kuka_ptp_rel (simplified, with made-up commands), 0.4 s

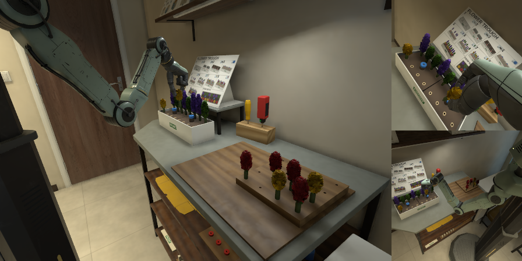R joints 19 28 112 -1 -102 1, 654 -182 257, 2 -1 -100, 93 -36 2, 22, tips 20 28 149, 20 83 150, 8 54 76, -13 52 68. Torso joints 693. Base. Camera -368 -574 446, 89 27 -35, 27 -96 -8

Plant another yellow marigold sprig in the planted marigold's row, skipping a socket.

PTP_REL {A1 -10.51, A2 5.98, A3 -14.43, A4 -7.09, A5 6.56, A6 8.77}
GRIP(6.6)
SET_thumb({thumb_x 1.0, thumb_y -0.6, thumb_z -0.2})
